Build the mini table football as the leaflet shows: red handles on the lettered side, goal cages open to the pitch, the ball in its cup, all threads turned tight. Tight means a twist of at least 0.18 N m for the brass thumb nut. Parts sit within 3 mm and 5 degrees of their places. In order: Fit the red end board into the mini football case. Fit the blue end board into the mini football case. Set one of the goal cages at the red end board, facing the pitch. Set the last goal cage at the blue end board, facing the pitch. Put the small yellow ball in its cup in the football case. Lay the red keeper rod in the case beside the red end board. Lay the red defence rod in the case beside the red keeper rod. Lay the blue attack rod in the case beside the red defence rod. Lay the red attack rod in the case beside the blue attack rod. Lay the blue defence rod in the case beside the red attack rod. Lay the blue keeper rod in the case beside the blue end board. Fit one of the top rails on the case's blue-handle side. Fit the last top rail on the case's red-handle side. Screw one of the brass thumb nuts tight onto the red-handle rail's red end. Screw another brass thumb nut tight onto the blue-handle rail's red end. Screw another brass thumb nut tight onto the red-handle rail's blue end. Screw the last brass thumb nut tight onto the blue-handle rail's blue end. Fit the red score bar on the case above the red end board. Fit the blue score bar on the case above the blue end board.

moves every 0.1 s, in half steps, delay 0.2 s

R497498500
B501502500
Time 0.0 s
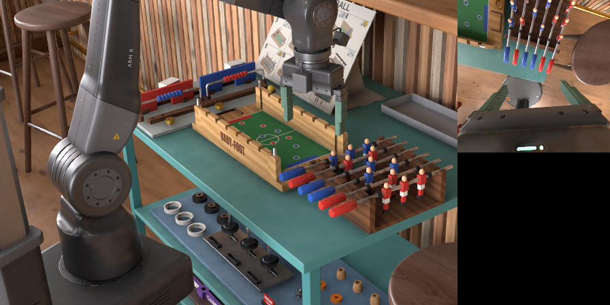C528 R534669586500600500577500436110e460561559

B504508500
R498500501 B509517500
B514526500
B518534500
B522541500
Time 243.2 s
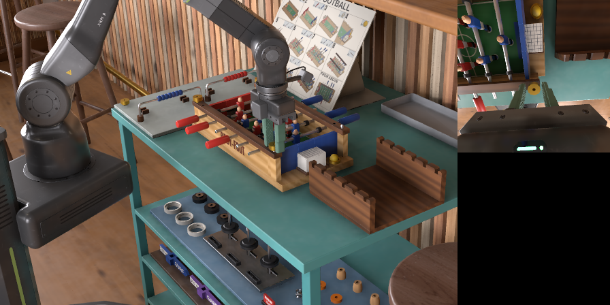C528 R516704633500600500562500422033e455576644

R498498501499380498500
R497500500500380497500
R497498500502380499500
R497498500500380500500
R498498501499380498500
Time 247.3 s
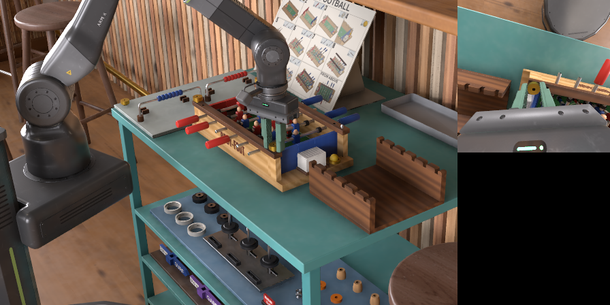C528 R516704633500600500431500573025e455576644

hold
R498500501500504500500
R498500501500492500500
R497498500500450500500
R497498500500406500500
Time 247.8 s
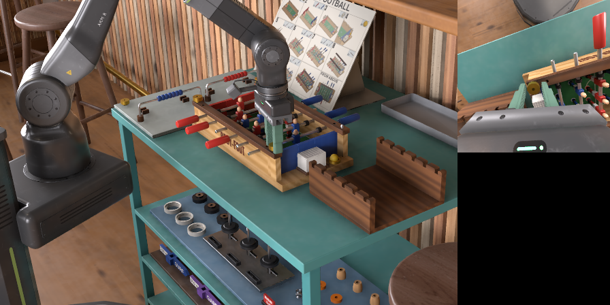C528 R516704633500600500467500595033e455576644

R497498500499384498500
R500498500500380497500
R498498501500380500500
R497498500500380500500
R497498500500380500500
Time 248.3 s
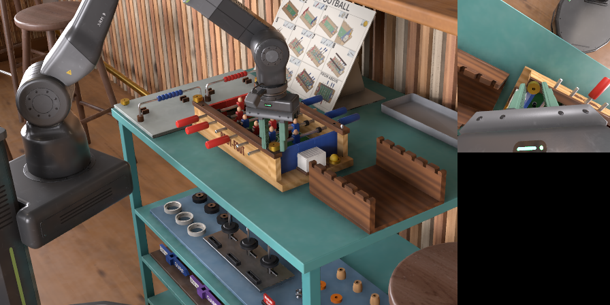C528 R516704633501600500405500533033e455576644

R497498500500380500500
R498500501500380500500
R498500501500380500500
R497498500500380500500
R497498500499378498500
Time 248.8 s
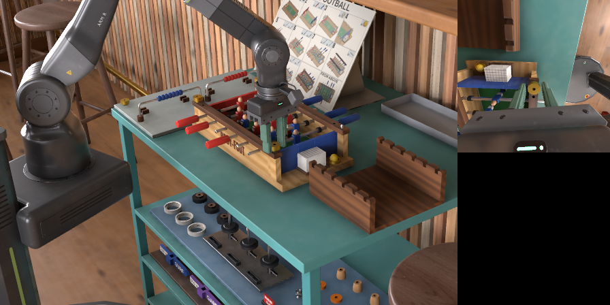C528 R516704633500600500429500429033e455576644

R499498498499378498500
R498498501500380500500
R498498501500380500500
R497500500500380500500
R497498500500380500500
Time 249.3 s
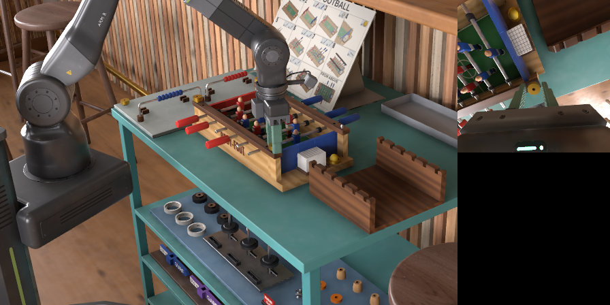C528 R516704633500600500533500406033e455576644

R498498501500380500500
R498498501499380498500
R497500500499380498500
R497498500500380500500
R497498500500380500500
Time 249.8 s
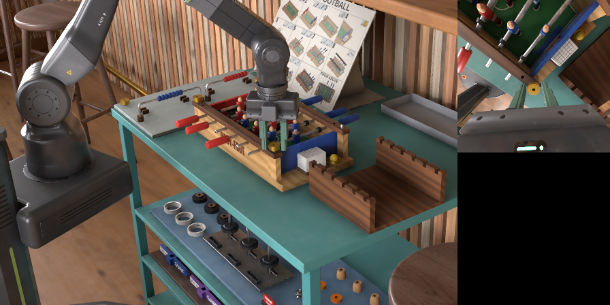C528 R516704633500600500599500488033e455576644

R500498500502380499500
R498498501502380499500
R497498500499380498500
R497498500499388498467
R498498501500428500500
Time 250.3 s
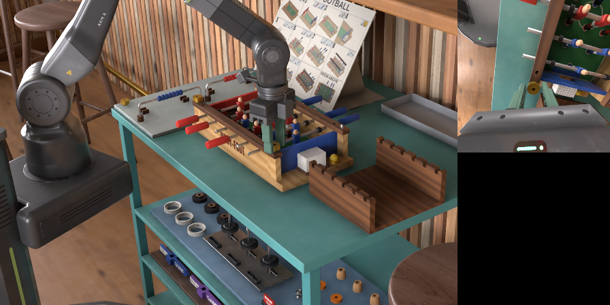C528 R516704633500600501554499584033e455576643

hold
R498500501
hold
hold
R498500501500550500500
R498500501500600500500
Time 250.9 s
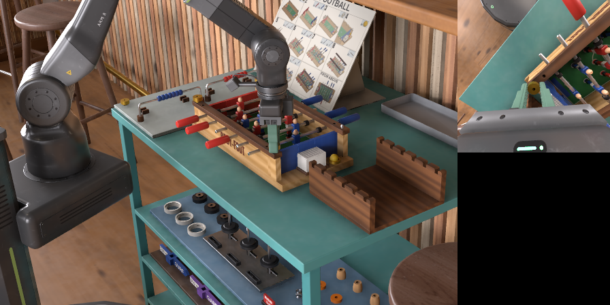C528 R516704633500600500515500599024e455576644

R498500501500618500500
R498500501500620500500
R498500501500620500500
R498500501500620500500
R498500501500620500500
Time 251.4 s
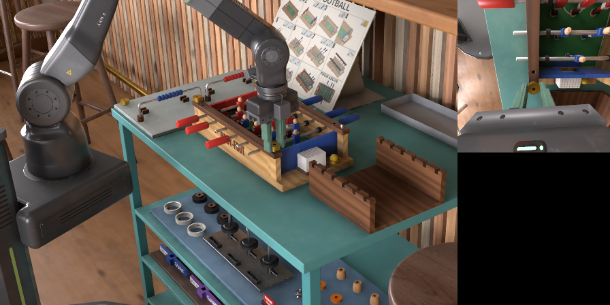C528 R516704633500600500587500549024e455576644

R498500501501620502500
R498500501501620502500
R498500501500620500500
R498500501500620500500
R498500501500622500500
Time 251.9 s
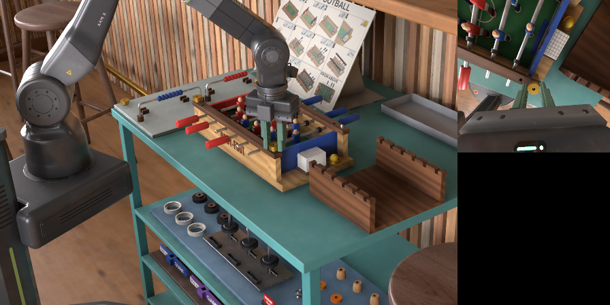C528 R516704633500600500582500443024e455576644

R498500501500622500500
R498500501500620500500
R498500501500620500500
R498500501500620500500
R498500501500620500500
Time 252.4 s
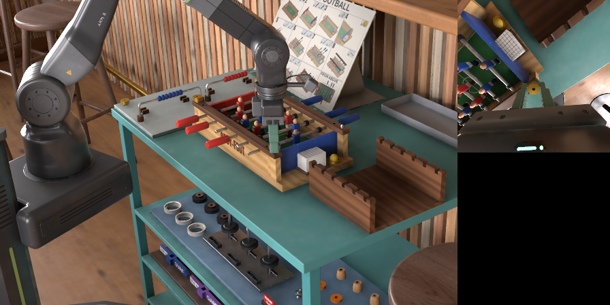C528 R516704633500600500485500401024e455576644

R498500501502620499500
R498500501502620499500
R498500501500620500500
R498500501500620500500
R498500501502622499500
